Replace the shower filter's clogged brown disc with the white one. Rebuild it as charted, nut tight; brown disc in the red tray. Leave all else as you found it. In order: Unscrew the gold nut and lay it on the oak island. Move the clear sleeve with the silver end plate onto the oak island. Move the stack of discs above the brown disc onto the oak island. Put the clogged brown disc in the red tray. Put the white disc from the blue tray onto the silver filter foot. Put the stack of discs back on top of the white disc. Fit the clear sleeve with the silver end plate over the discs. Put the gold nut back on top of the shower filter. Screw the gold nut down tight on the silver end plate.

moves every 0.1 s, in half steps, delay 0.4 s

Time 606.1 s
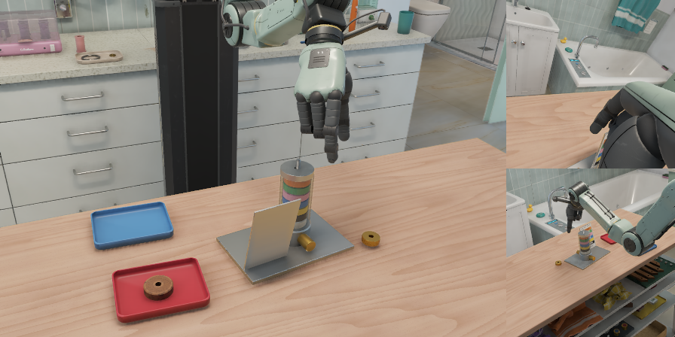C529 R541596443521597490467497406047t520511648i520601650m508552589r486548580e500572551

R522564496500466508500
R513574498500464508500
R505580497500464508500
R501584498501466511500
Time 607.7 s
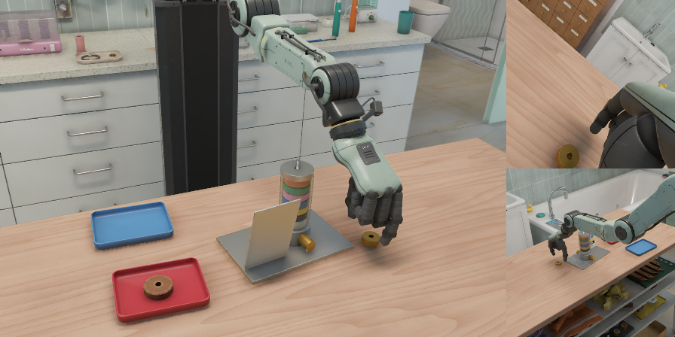C529 R558636441500600500546500411047t520511649i520601650m508552589r486548580e504564542

R505524504t500504500i500495500
R501518502t500503500i500495500
R500510500t500498500i500499500
R500504500t500503500i500495500m500500499r500500499
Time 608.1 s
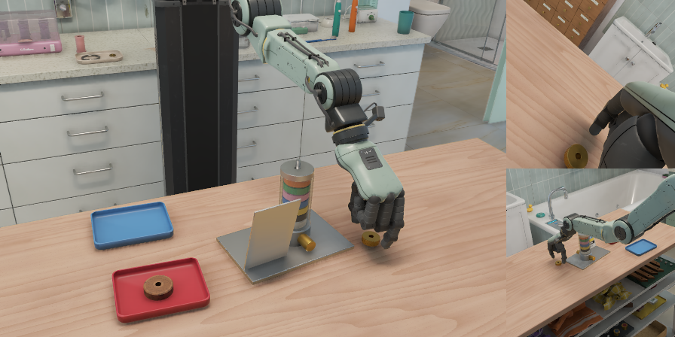C529 R560640442500600500546500411039t520516649i520597650m508552589r486548580e505564542

Rt499500500i500498500m500500501r500500501
Rr500500501
Rt500505499i500494499m500500499r500500499
Rt500502500i499500500m500501500r500500499
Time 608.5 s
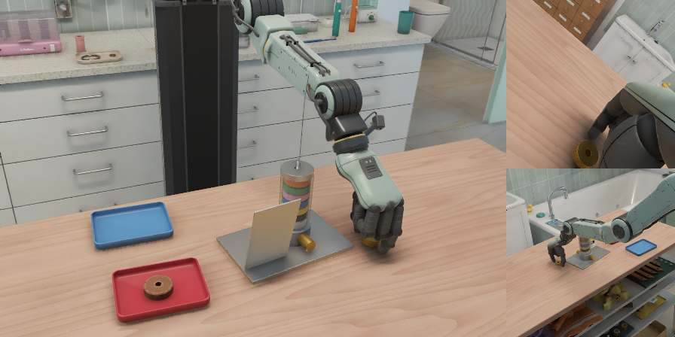C529 R560644442500600500546500411030t520522649i520590650m508552589r486548580e506563541

hold
R500502500m500500501r500500501
Ri500502500
hold
Ri500502500
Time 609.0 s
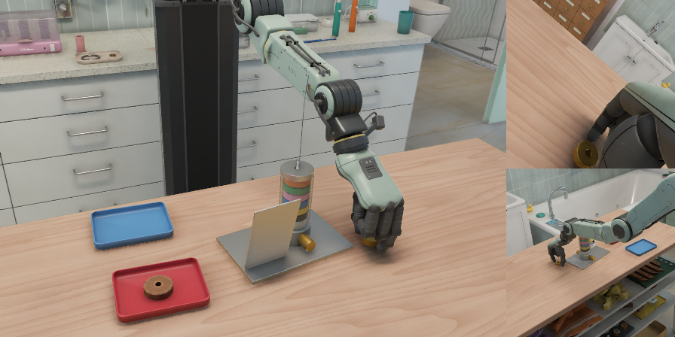C529 R560644442500600500546500411026t520525648i519587650m508553589r486548579e506563541

hold
Rt500503500i500497500
Rt500505500i500496500
hold
R498502501t500504500i501495500
Rt500504500i501495500
Ri501495500
Rt500504500i500495500
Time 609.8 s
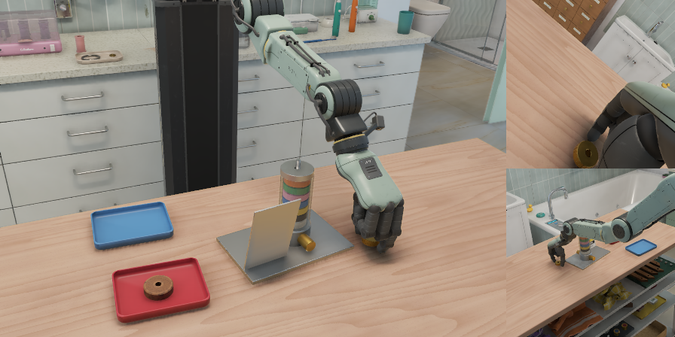C529 R560644442500600500546500411024t520526649i520586650m508552590r486548580e506562541

Rt500504500i500495500
Ri500494500
Rt500501499i500497499
Rt500505499i501493498m500500498r500500498
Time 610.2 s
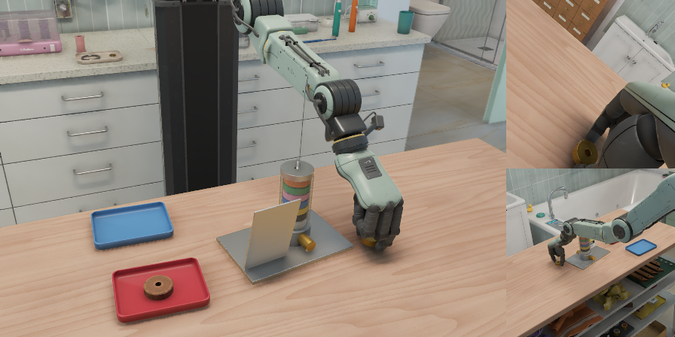C529 R560644442500600500546500411017t520531649i520583650m508552590r486548580e505563541

Rt500510498i501489497m500499496r500500496
R500496500t501511497i502488497
R500480500502498501500t501511497m500500496r500500496
R500454500500490500500m500500496r500500497
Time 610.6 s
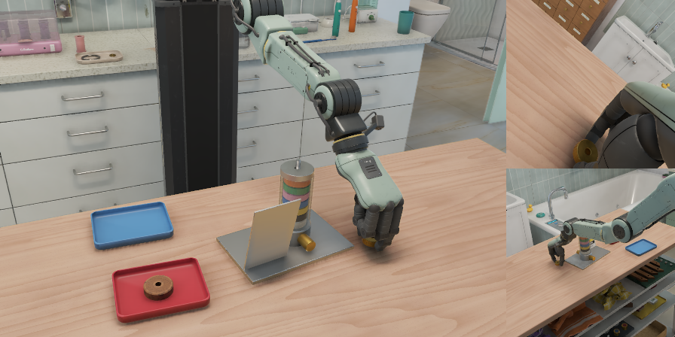C529 R560644442500600500546500411014t520533649i520580650m508552590r486548580e505563541

R500430500500474500500m500500496r500500497
R500414500500462500500m500500496r500501497
R501404498501458498500
R501402498502456499500m500500496r500501497
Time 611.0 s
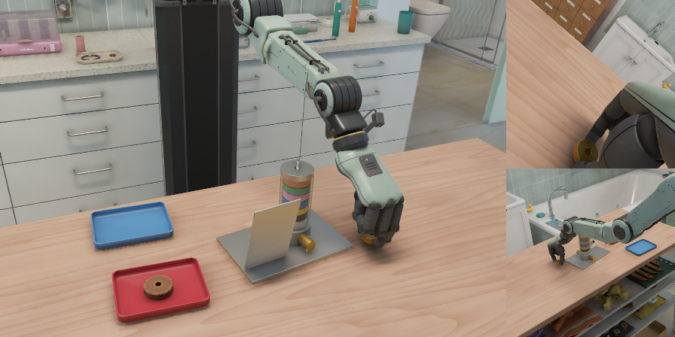C529 R560641442500600500548500412012t520534648i521579650m508552585r486548575e505563542

R499402498502454501500
R488402499502448501500m500501497r500501497
R471408500502444499500
R448424501502440499500
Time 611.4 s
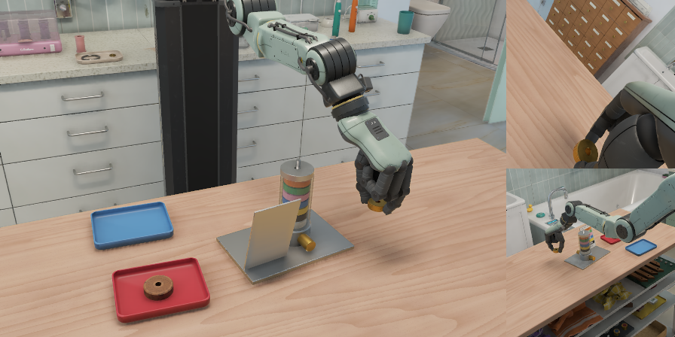C529 R560622443500600499570500429012t520534648i521579650m508552580r486549572e502564541

R425448501502440501500m500501499r500501499
R410472503502444501500
R403492503502450499500
R405502503502454499500
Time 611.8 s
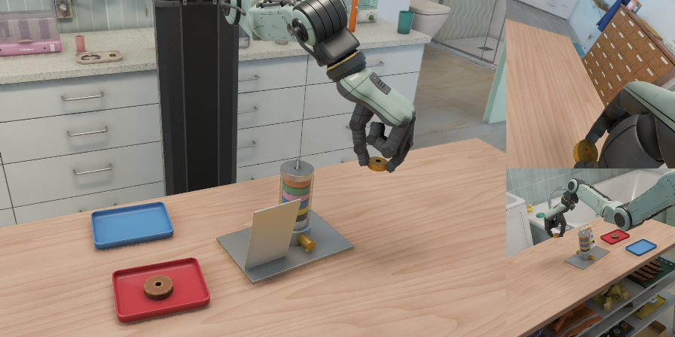C529 R556602443500600499593500462013t520534648i521579650m508553577r486550568e499556532

R412502503502458501500
R430506502502468501500
R458512502502482501500
R480512503501492502500
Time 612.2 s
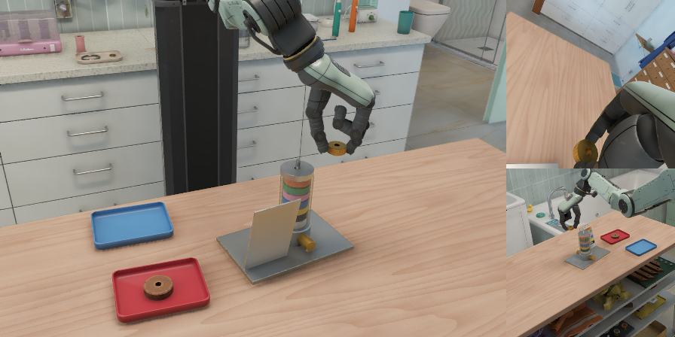C529 R536597443500600499600500503013t520534648i521579650m508554576r486551568e491548523

hold
hold
hold
hold
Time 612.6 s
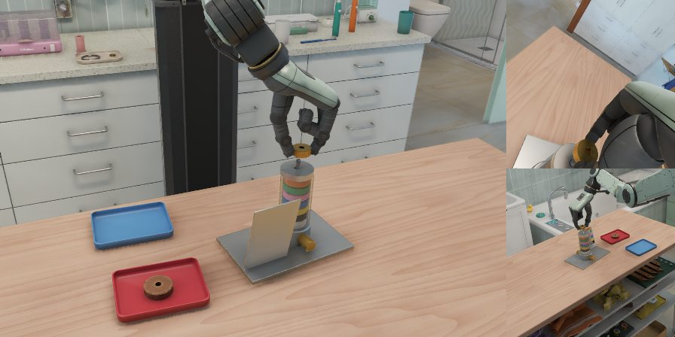C529 R524600444501600500597500523013t520534648i521579650m508554576r486551568e485541518

hold
R501498498
hold
hold
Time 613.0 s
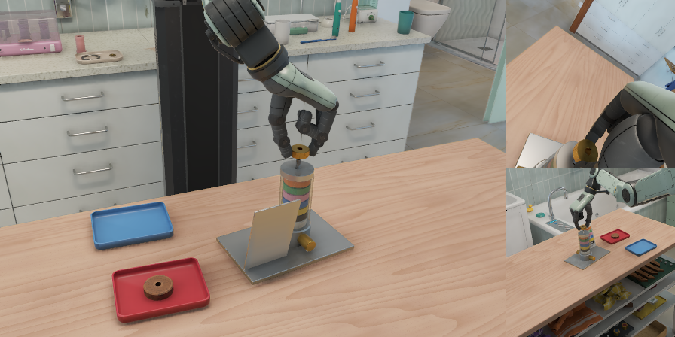C529 R523600444500600500597500523013t520534648i521579650m508554576r486551568e484540517

hold
R498504499
R496506499
R498508499
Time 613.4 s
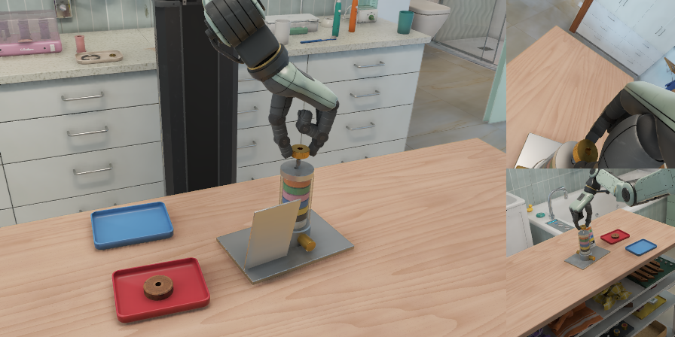C529 R524600444500600500597500523013t520534648i521579650m508554576r486551568e484540517

R500508500
R500506500
R500506500
hold
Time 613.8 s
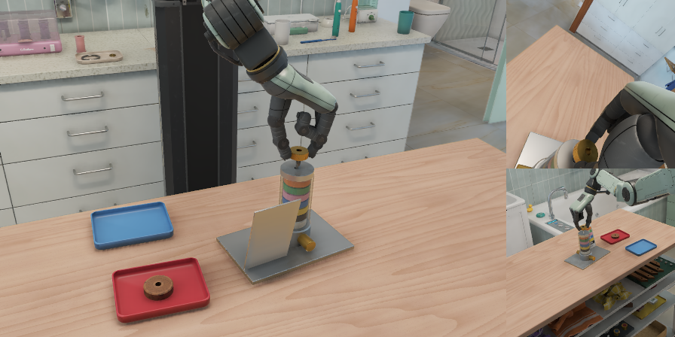C529 R523601444500600500597500523013t520534648i521579650m508554576r486551568e484540517

hold
hold
R499504502
R499508502
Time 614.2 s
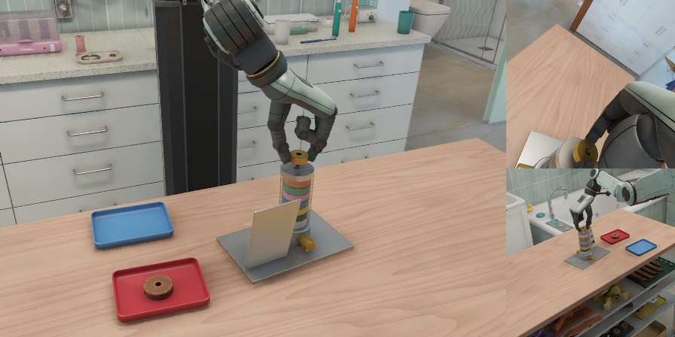C529 R523602444500600500597500523013t520534648i521579650m508554576r486551568e484539517

R500508500
R500506500
R500502500501502498500
R500502500501508498500
R500502500500520500500
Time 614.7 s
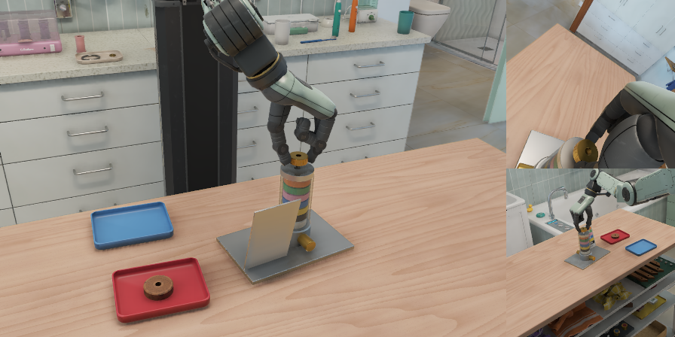C529 R523603444500600500597500523013t520534648i521579650m508554576r486551568e484539517

R500502500499530502500
R500502500500538500500
R500502500500546500500
R500502500500552500500
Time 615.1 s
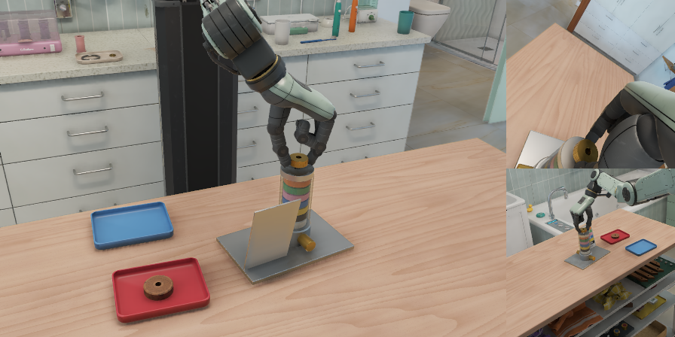C529 R523604444500600500598499521013t520534648i521579650m508554576r486551568e484540517

R500502500500560500500
R500502500500568500500
R500502500500572500500
R500502500498574501500
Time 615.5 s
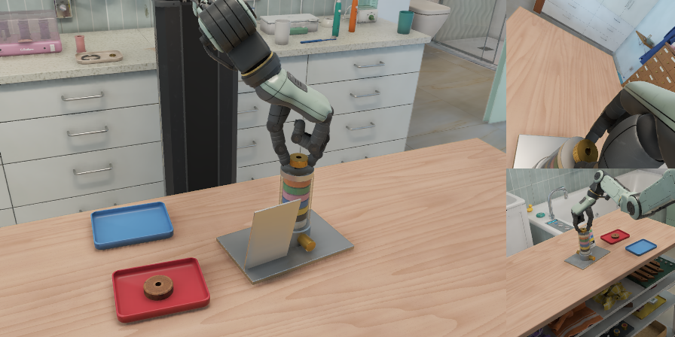C529 R523604444500600500600500492013t520534648i521579650m508554576r486551568e483553526

R500502500498574501500
R500502500500574500500
R500502500500572500500
R500502500499570502500
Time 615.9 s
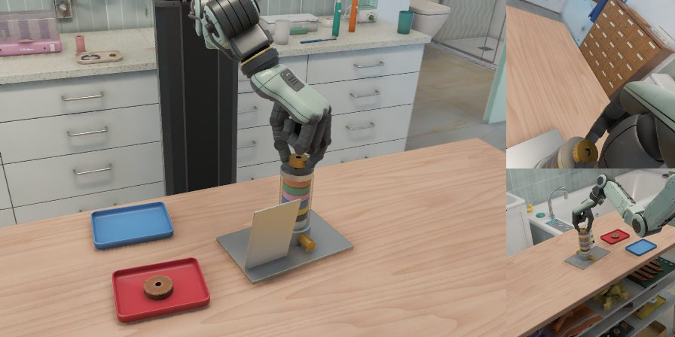C529 R523604444500600501584500446013t520534648i521579650m508554576r486551568e483566538

R500502500499572502500
R500502500499572502500
R500502500499570502500
R500502500499570502500
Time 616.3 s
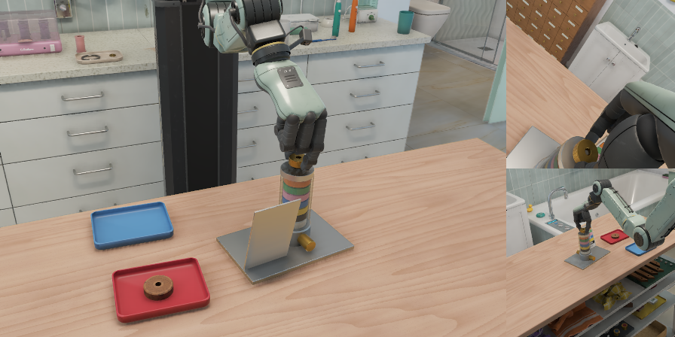C529 R523604444501600501542500409013t520534648i521579650m508554576r486551568e487574549

R502502501499572502500
R502502499501574502500
R501502498501576502500
R501502498499576502500
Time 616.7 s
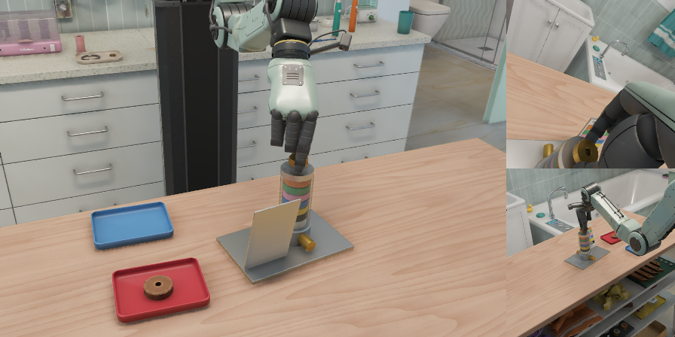C529 R523604444501600500489500401013t520534648i521579650m508554576r486551568e493574551

R501502498499574502500
R500502500502570501500
R500502500502560501500
R501502498502550501500t503512498i501490498
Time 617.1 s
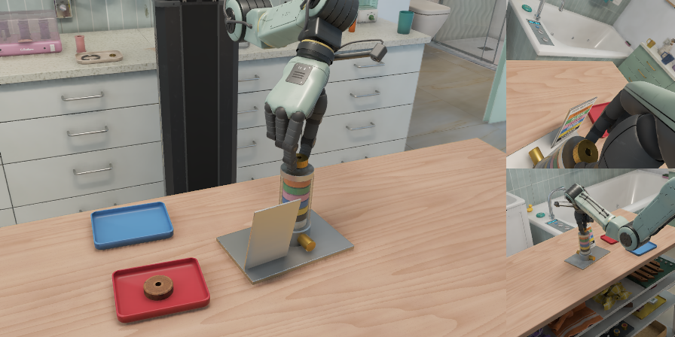C529 R523604444501600500437500422013t519533648i521578650m508554576r486551568e502568546

R501502498502546501500
R500502500502542501500
R498502499502532501500
R499502498502522499500
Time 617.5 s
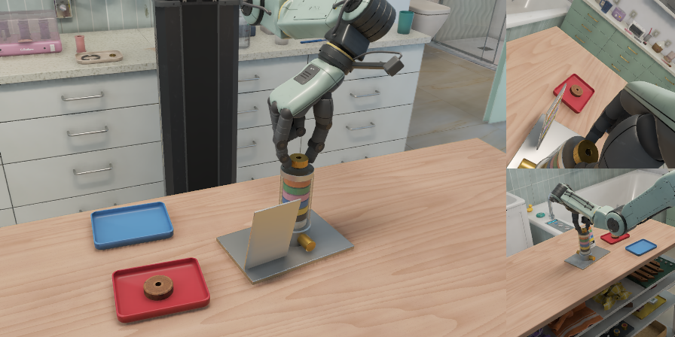C529 R523604444500600499407500464013t519533648i521578650m508554576r486551568e510555536

hold
R498502499
R498502499500500500500
hold
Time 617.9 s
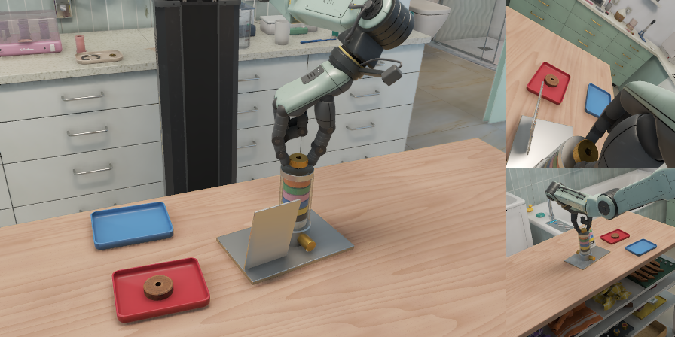C529 R523604444499600499400499494013t520534649i520579650m508554576r486551568e515541527

hold
R500500500
hold
hold
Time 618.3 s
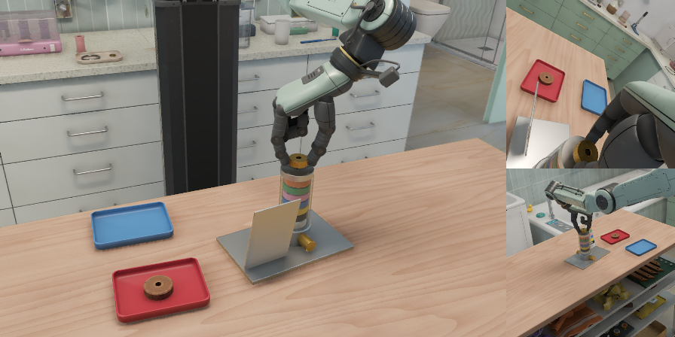C529 R523604444500600500400500499013t520534649i520579650m508554576r486551568e515538525

hold
R500500500
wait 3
R498502499t502509498i501491498
R499502498500498500500t501504499i501497499
R497502497500496500500t500499500i500501500
R496502499500494500500
R499502498500490500500i500501500
R499504498500484500500t501500500i500501500
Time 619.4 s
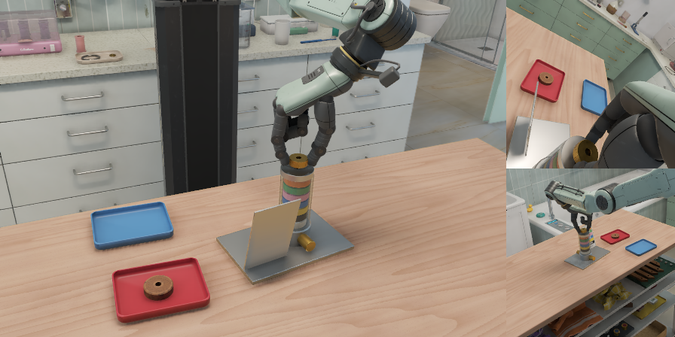C529 R523604444500600500400500499013t520534649i520579650m508554576r486551568e515538525

R498502499500470500500t500498500i499503500
R498502501500458500500t500495500i499505500m500499503r500499503
R499500502500454500500t500495500m500500507r500499506
R500500500500454500500t500497500i500502500m500500507r500499506
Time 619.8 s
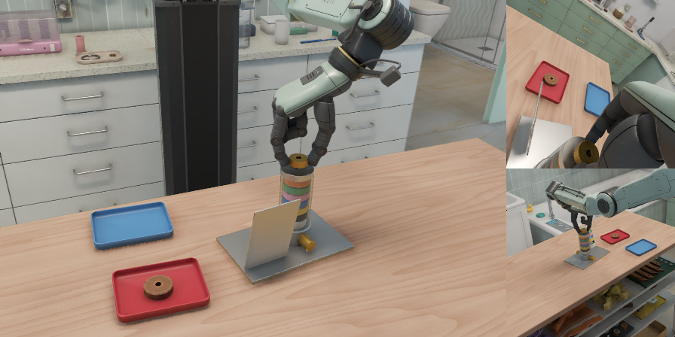C529 R523604444500600500400500492016t520532649i520580650m508554576r486551568e514541527

R500500500500446500500m500500507r500499507
R500502500498434499500t500501500m500499506r500499506
R500502500498428499500r500499505
R500500500500426500500m500500503
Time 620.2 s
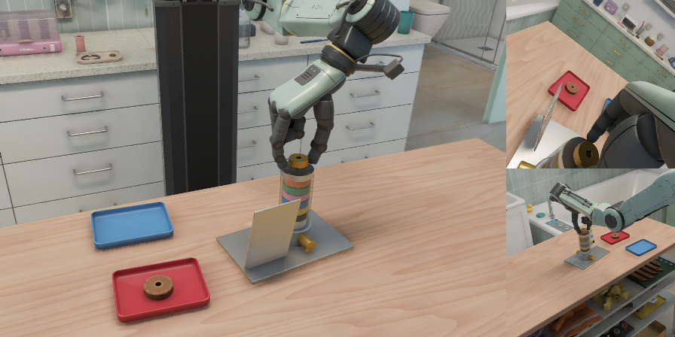C529 R523604444500600500408500462023t520527649i520585650m508553581r486550572e511554535

R500498500500424500500m500500502r500499501
R498500499501424498500
R501502498501428498500
R501502498499430498500
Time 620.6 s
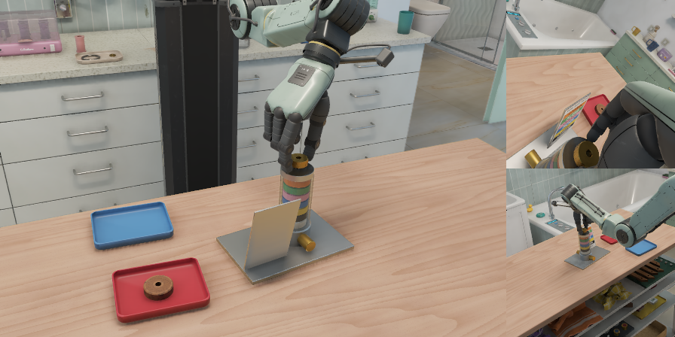C529 R523604444500600500438500421022t520527649i520585650m508552587r487549579e503566545

R502500501499430498500
R500500500501430498500
R500500500501432498500
R500502500501432498500
